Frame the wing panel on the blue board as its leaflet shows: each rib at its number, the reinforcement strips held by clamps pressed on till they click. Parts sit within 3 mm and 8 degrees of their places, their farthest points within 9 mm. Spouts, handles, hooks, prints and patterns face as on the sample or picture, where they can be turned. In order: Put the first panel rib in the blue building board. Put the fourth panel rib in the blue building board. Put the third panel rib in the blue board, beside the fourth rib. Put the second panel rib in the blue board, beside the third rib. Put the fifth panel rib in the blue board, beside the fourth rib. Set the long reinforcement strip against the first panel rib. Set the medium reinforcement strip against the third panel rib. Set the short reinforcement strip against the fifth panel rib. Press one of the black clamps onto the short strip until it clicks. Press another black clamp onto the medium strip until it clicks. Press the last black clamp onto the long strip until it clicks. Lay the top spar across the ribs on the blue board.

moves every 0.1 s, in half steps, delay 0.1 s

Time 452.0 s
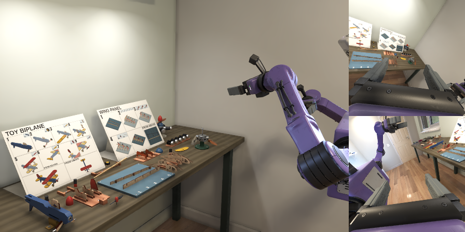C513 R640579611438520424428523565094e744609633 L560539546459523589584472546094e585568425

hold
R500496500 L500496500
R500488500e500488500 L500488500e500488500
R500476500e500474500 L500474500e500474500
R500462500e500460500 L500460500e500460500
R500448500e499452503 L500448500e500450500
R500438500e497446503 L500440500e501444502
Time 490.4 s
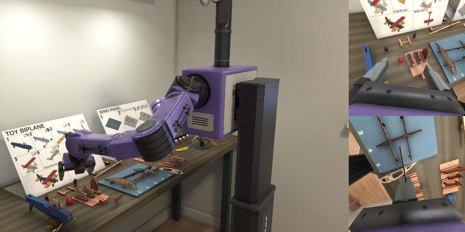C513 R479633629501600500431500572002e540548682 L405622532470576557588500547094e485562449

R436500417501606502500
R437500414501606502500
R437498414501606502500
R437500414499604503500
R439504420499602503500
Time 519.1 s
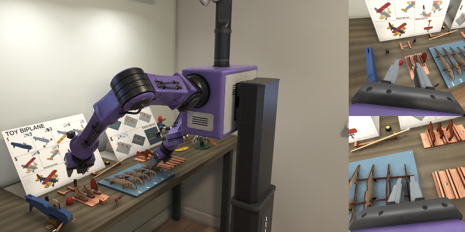C513 R470649620447577536556500583020e531569669 L406620532464571560586500552040e472529452

R500462500497500499503
R502438499493500492500
R497432514488500483500
R484440540484498474500
R471460572480498469500
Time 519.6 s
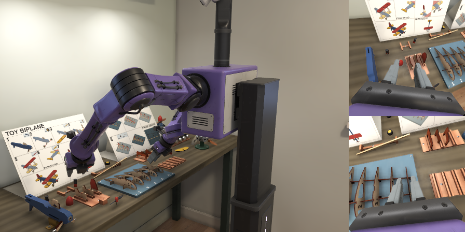C513 R470640621450580533556500583023e532564672 L406620532464571560586500552040e472529452

R458478598476498464500
R451490613474500463500
R448494616474500463500
R448494616474500463500e504490505
R449494618474500463500
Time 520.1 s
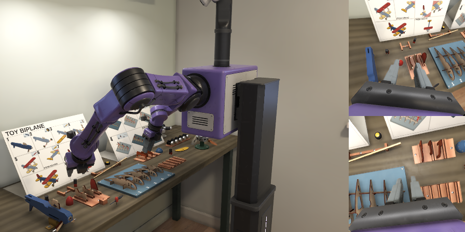C513 R462635640473594519555499583023e540558680 L406620532464571560586500552040e472529452

R452500610475498464500
R457510600478498468500
R469522575483498476500
R482536545491500486500
R493538517
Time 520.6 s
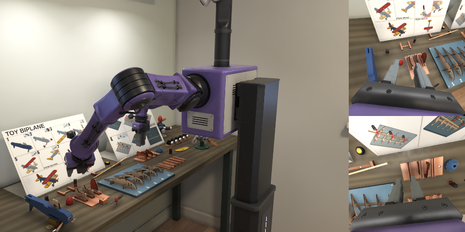C513 R452636663498600501554500584023e533557676 L406620532464571560586500552040e472529452

R499526504
R503512501
hold
R500502500
hold
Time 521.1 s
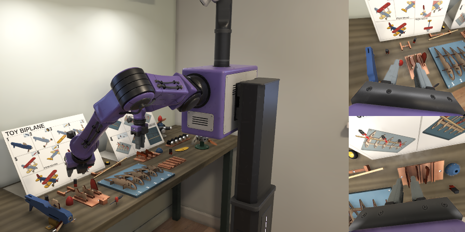C513 R452641665500600500555500584023e531559673 L406620532464571560586500552040e472529452

hold
hold
R502510499
R502520499500502500500
R502532499
